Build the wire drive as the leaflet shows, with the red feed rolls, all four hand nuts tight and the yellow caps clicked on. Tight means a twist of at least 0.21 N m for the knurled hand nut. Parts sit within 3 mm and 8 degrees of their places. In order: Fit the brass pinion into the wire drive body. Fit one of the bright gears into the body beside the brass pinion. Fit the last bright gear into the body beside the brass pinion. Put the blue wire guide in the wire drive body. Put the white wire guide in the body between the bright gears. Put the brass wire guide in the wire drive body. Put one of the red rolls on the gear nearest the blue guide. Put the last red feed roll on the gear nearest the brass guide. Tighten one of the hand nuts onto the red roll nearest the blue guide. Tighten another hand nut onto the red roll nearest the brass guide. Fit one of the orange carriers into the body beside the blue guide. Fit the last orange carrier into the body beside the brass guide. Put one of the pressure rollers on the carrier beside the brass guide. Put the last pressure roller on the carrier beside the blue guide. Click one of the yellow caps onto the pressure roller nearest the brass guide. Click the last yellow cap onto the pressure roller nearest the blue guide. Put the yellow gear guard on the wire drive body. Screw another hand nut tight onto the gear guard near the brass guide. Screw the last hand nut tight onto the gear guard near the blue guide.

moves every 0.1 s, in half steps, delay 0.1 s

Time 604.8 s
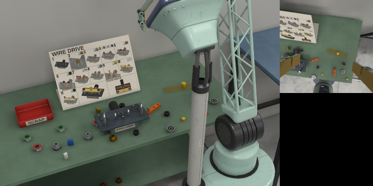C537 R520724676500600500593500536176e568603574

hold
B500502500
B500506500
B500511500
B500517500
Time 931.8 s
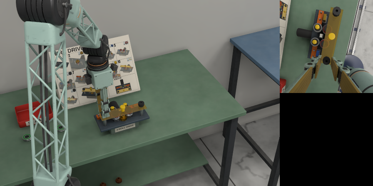C537 R451782593500600500549499413036e430614512

R500500500500418500500
R500502500500416500500
R499500498500418500500
R500500500500418500500
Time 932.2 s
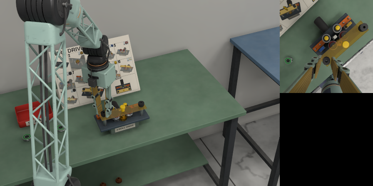C537 R451782593500600500591500458036e430614512

R500500500500418500500
R500500500500418500500
R500500500500418500500
R500500500500418500500
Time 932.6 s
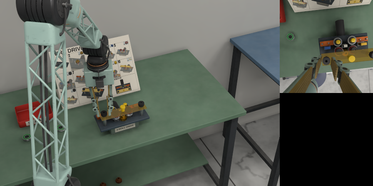C537 R451782593500600500598500519036e430614512

R500500500500418500500
R500500500500418500500
R500500500500418500500
R500500500500418500500
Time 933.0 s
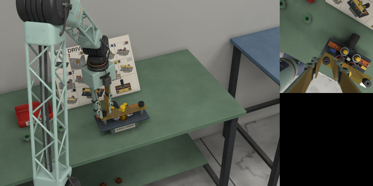C537 R451782593500600500568500573036e430614512

R500500500500416500500
R500500500500416500500
R500500500500418500500
R500500500500418500500
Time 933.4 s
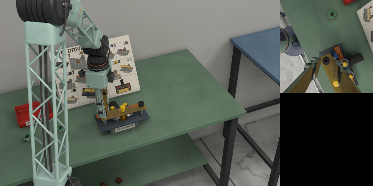C537 R451782593500600500512500599036e430614512

R500500500500418500500
R500500500500418500500
R500500500500418500500
R500500500500418500500
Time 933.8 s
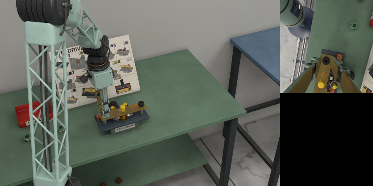C537 R451782593500600500451500587036e430614512

R500500500500440500500
R500500500500474500500
R500500500500494500500
R500500500500500500464
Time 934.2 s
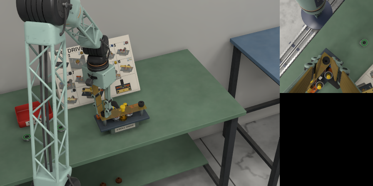C537 R451782593500600500419500559036e430614512

hold
hold
hold
hold
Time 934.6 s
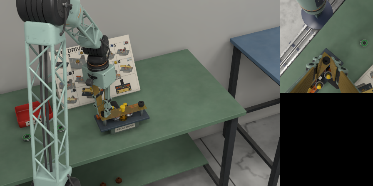C537 R451782593500600500419500559027e431614512

hold
hold
R500500500500520500500
R500500500500552500500
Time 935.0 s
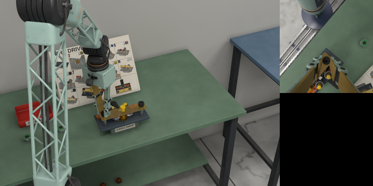C537 R451782593500600500420500560027e430614512

R500500500500574500500
R500500500500580500500
R500500500500578500500
R498500501500578500500
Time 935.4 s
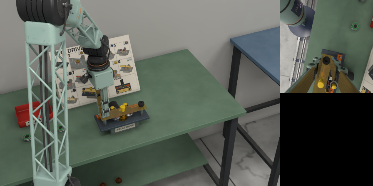C537 R451782593500600500463500593027e431614512

R498500501500578500500
R500500500500578500500
R501500502500578500500
R501500502500580500500
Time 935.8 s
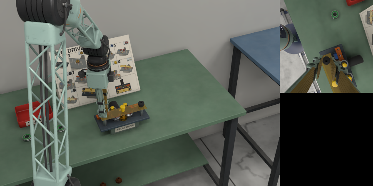C537 R451782593500600500521500598027e431614512

R499500503500578500500
R499500503500578500500
R499500503500578500500
R501500502500580500500
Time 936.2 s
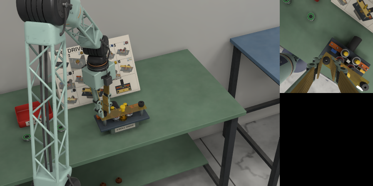C537 R451782593500600500572500569027e430614512

R501500502500578500500
R501500502500578500500
R499500503500578500500
R499500503500580500500
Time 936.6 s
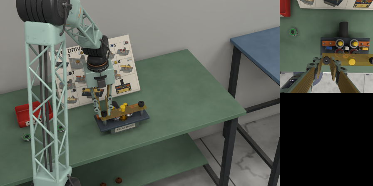C537 R451782593500600500599500517027e430614512

R501500502500578500500
R501500502500578500500
R501500502500578500500
R501500502500578500500
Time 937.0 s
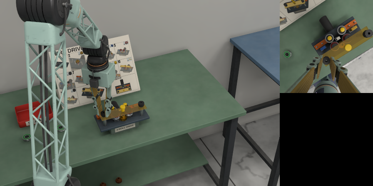C537 R451782593500600500591500458027e430614513

R501500502500578500500
R501500502500578500500
R501500502502578499500
R501500502502578499500
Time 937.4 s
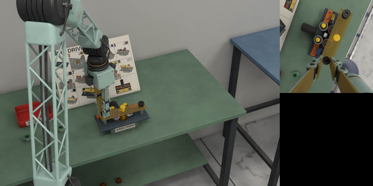C537 R451783593500600500552500415027e431615513

R501500502500580500500
R501500502500578500500
R501500502502578499500
R501500502500578500500
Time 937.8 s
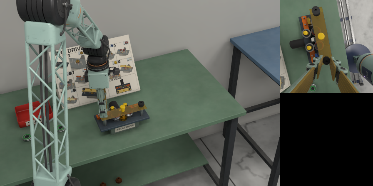C537 R451783593500600500496500400027e431615513

R501500502500578500500
R500500500502578499500
R500500500500580500500
R501500502500580500500
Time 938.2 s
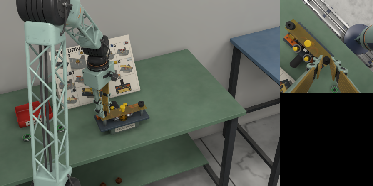C537 R451783593500600500440500420027e431614513

R500500500500578500500
R500500500500578500500
R500500500500578500500
R500500500500578500500
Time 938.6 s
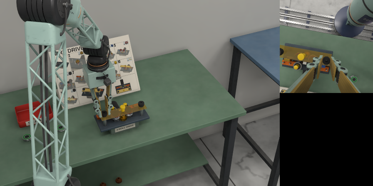C537 R451783593500600500405500467027e431615513

R500500500500558500500
R500500500500526500500
hold
hold
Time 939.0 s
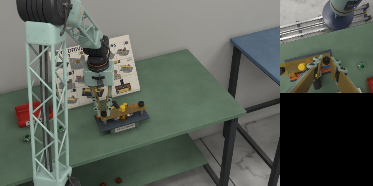C537 R451783593500600500400500501027e431615513

R500500500500500500514
R500500500500500500509
hold
hold
hold
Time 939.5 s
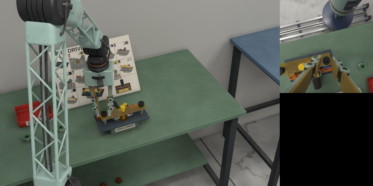C537 R451783593500600500400500501036e431615513

hold
R500500500500492500500
R500500500500462500500
R500500500500432500500
R500500500500418500500
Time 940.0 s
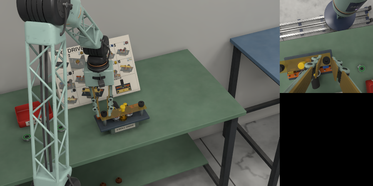C537 R451783593500600500401500489036e431615513

R500500500500416500500
R500500500500416500500
R500500500500418500500
R500500500500418500500
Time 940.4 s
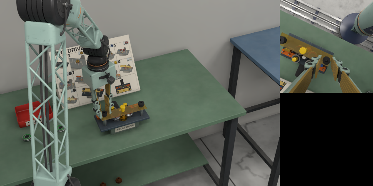C537 R451783593500600500426500432036e431615513

R500500500500418500500
R500500500500416500500
R500500500500418500500
R500500500500418500500
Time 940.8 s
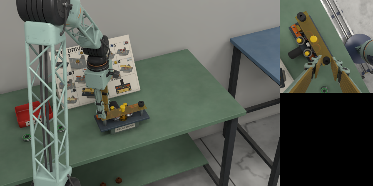C537 R451783593500600500480500402036e431614513

R500500500500416500500
R500500500500416500500
R500500500500418500500
R500500500500418500500
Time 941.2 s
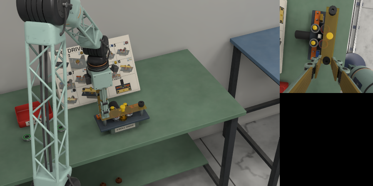C537 R451783593500600500542500409036e430614513

R500500500500418500500
R500500500500418500500
R500500500500418500500
R500500500500418500500
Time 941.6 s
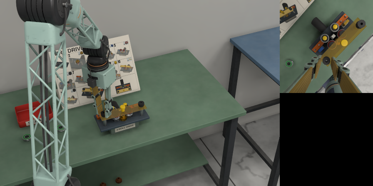C537 R451783593500600500587500451036e430614512

R500500500500418500500
R500500500500416500500
R500500500500416500500
R500500500500418500500
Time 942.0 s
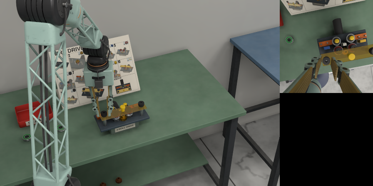C537 R451783593500600500599500511036e431614512

R500500500500418500500
R500500500500418500500
R500500500500418500500
R500500500500418500500
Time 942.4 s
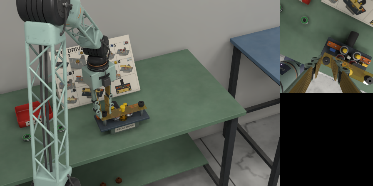C537 R451783593500600500574500568036e431614512

R500500500500416500500
R500500500500418500500
R500500500500418500500
R500500500500418500500
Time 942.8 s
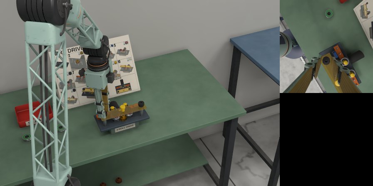C537 R451783593500600500520500598036e431614513

R500500500500418500500
R500500500500418500500
R500500500500418500500
R500500500500416500500
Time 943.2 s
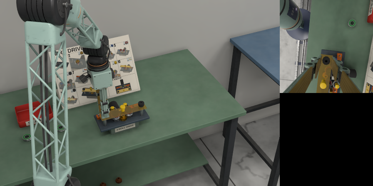C537 R451783593500600500459500591036e431615513

R500500500500424500500
R500500500500456500500
hold
hold
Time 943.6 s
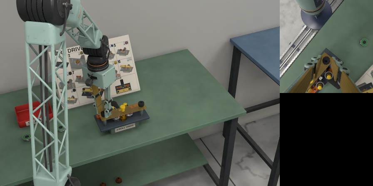C537 R451783593500600500419500559036e431615513

R500500500500500500464
hold
hold
hold
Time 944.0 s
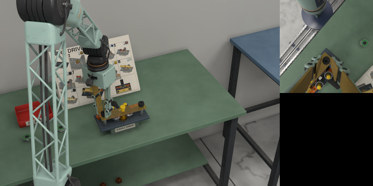C537 R451783593500600500419500559031e431615513

hold
hold
R500500500500508500500
R500500500500538500500
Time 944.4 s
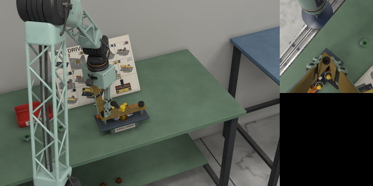C537 R451783593500600500419500559027e431615513

R500500500500566500500
R500500500500578500500
R500500500500578500500
R500500500500578500500
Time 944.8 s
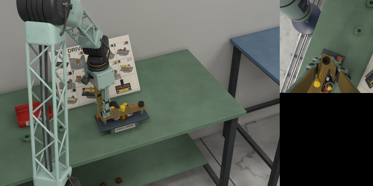C537 R451783593500600500450500586027e431615513

R498500501500578500500
R498500501500578500500
R500500500500578500500
R500500500500580500500
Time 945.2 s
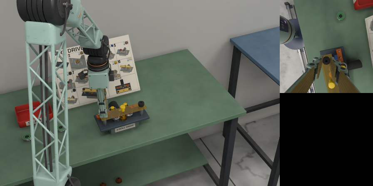C537 R451783593500600500506500600027e431615513

R499500503500580500500
R499500503500578500500
R499500503500578500500
R501500502500578500500
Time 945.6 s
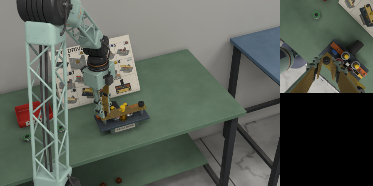C537 R451783593500600500561500579027e431615513

R499500503500578500500
R499500503500578500500
R499500503500578500500
R501500502500578500500
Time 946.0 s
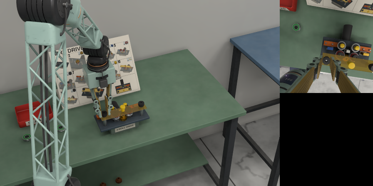C537 R451783593500600500595500531027e431614513

R501500502500578500500
R501500502500580500500
R499500503500578500500
R499500503500578500500
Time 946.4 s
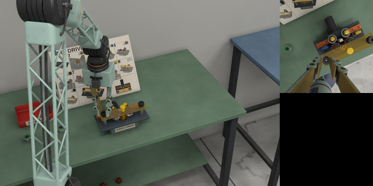C537 R451783593500600500596500472027e431614513

R501500502500578500500
R501500502500578500500
R501500502500578500500
R501500502500580500500
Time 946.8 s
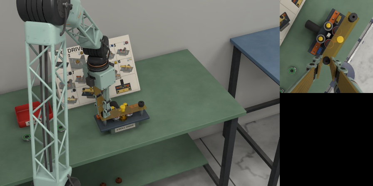C537 R451783593500600500564500423027e431615513

R501500502500578500500
R501500502500578500500
R501500502500578500500
R501500502500578500500
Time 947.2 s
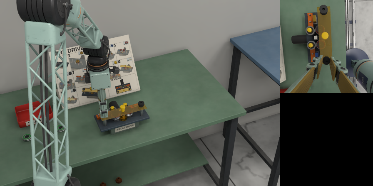C537 R451783593500600500510500400027e431615513

R501500502500578500500
R501500502500580500500
R501500502500580500500
R501500502500578500500
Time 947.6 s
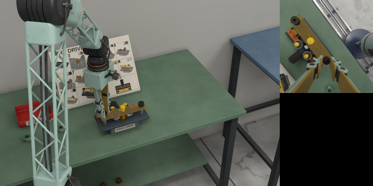C537 R451783593500600500452500412027e431615513

R501500502500578500500
R501500502500578500500
R500500500500578500500
R500500500500578500500
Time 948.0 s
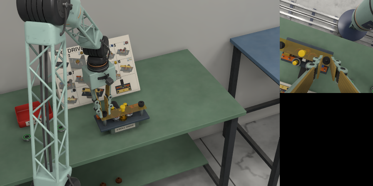C537 R451783593500600500411500454027e431614513

R500500500500572500500
R501500502500542500500
R500500500500514500500
hold
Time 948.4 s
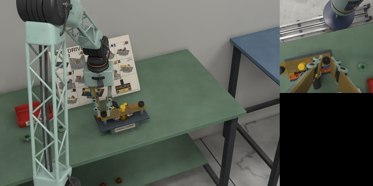C537 R451783593500600500400500500027e431615513

hold
R500500500500500500515
R500500500500500500509
hold
hold
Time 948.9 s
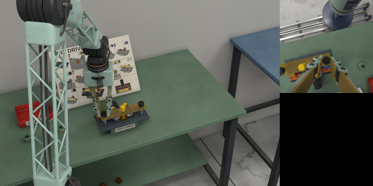C537 R451783593500600500400500501031e431614513

R500500500500492500500
R500500500500460500500
R500500500500430500500
R500500500500418500500
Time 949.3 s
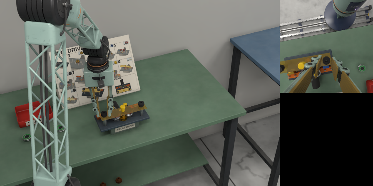C537 R451783593500600500401500489036e431614513

R500500500500418500500
R500500500500418500500
R500500500500416500500
R500500500500416500500
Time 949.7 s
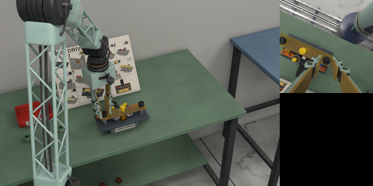C537 R451783593500600500426500433036e431614513

R500500500500418500500
R500500500500418500500
R500500500500416500500
R500500500500418500500
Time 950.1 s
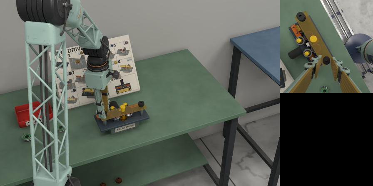C537 R451783593500600500480500402036e431614513

R500500500500418500500
R500500500500418500500
R500500500500418500500
R501500502499418498500
